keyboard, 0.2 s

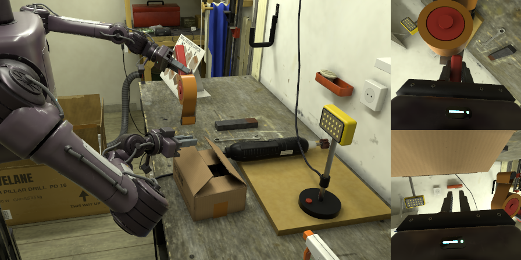R -7 548 928, 81 23 54, -56 2 83, 15. L -32 426 1229, 86 47 -19, -20 67 72, 22. Base. Camera 765, 1 48 88, 100 -1 0

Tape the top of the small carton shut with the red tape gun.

R> d33 f5 w29 i2 e4 l2 L> a1 s1 x21
